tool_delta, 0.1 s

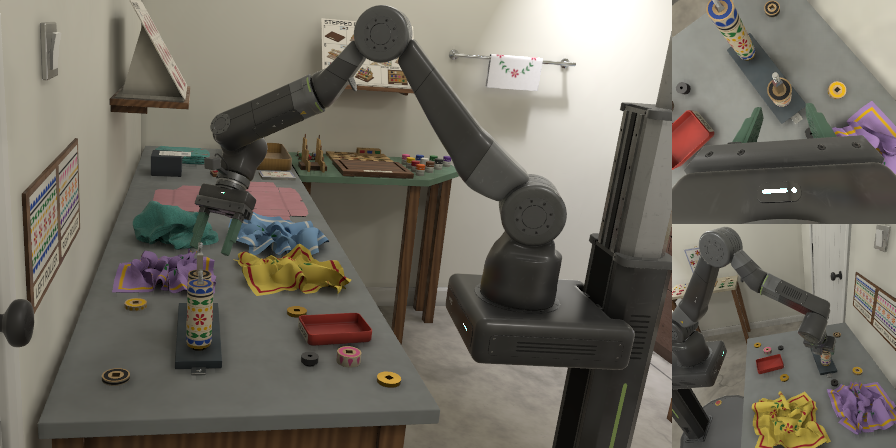R -216 449 1303, -21 83 -51, -93 0 37, 62. Base. Camera 592, 2 28 96, 100 -8 0

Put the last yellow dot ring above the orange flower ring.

R500536510500499501500 B500500500
